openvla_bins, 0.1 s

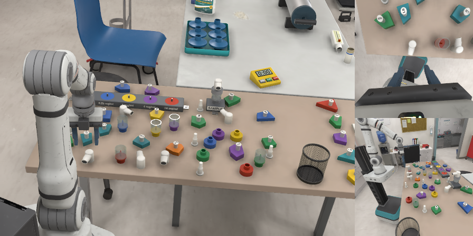R -298 75 1548, -6 81 59, 100 0 10, 55. Base. Camera 1109, 5 -81 -58

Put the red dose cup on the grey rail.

128 128 128 128 128 128 126 142 128 124
